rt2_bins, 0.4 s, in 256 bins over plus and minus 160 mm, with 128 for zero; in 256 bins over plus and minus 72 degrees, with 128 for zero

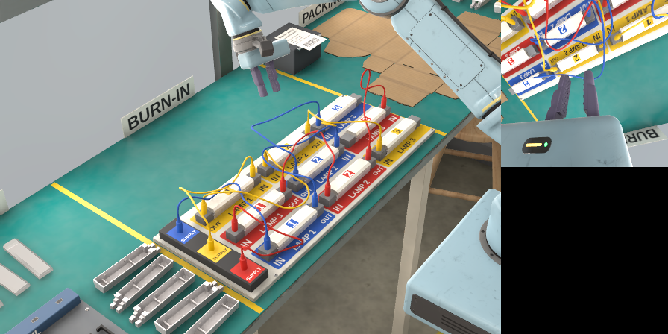R 634 30 977, -47 13 -87, 25 97 1, 22. Base. Camera -181 1002 1750, 53 -59 -61, -77 -64 -4

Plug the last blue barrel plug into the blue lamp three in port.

0 126 160 114 128 128 156 178 128 128 128
